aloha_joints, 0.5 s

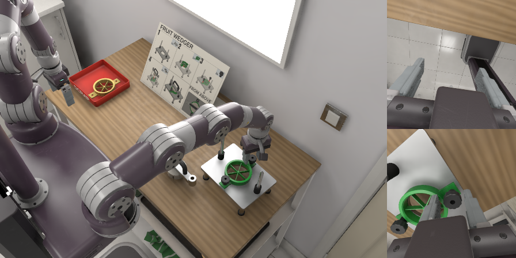R joints 4 82 9 39 0 50 -68, 606 -230 1017, 0 0 -100, 89 -45 0, 44. L joints 50 5 48 111 0 16 -50, 239 398 1155, 0 1 -100, 0 -100 -1, 94. Torso joints 980. Base. Camera -87 -612 2129, 44 44 -78, 71 -70 0
[0.867, 0.090, 0.835, 1.931, -0.004, 0.275, -0.864, 1.00, 0.075, 1.427, 0.154, 0.689, -0.003, 0.868, -1.179, 0.47, 0.980, 0.000, 0.000, 0.000]

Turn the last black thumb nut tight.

[0.867, 0.090, 0.835, 1.931, -0.004, 0.275, -0.864, 1.00, 0.076, 1.428, 0.154, 0.688, -0.003, 0.870, -2.232, 0.47, 0.980, 0.000, 0.000, 0.000]
